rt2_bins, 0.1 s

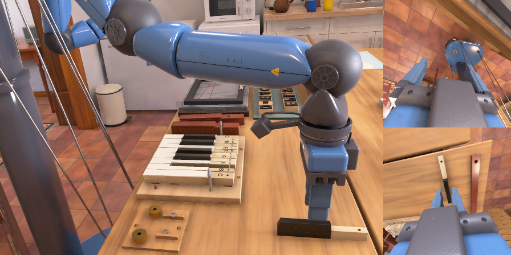R 506 -575 944, 0 0 -100, -35 -94 0, 24. L 300 299 1010, 0 0 -100, 0 -100 0, 94. Base. Camera 267 -950 1294, 12 89 -43, 98 -17 -9

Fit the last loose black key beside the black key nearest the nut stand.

0 128 128 128 128 128 128 189 128 128 128 128 128 128 0 128 128 128
